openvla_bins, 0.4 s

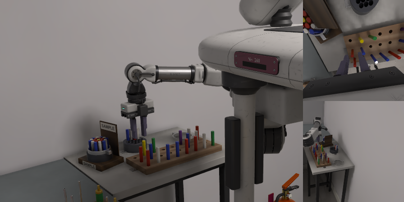R -44 118 1443, 6 97 24, 83 -18 53, 28. Camera 576, -6 -97 -24

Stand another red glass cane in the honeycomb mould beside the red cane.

131 154 125 128 128 128 65
